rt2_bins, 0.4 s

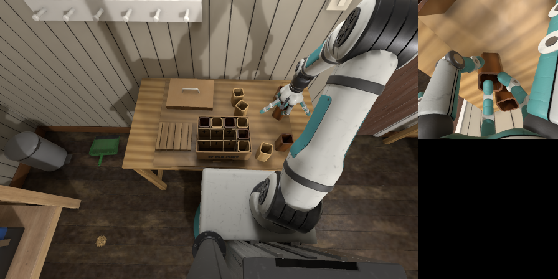R 541 -159 146, 0 0 -100, 100 -1 0, 32, tips 0 -24 147, 111 -36 131, 14 20 147, -14 19 146, -113 -36 129. Base. Camera 3 188 903, 42 2 -91, 4 -100 0

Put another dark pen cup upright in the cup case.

0 142 108 126 129 129 146 203 128 128 128 128 128 128 128 128 128 128 128 128 128 128 128 128 128 128
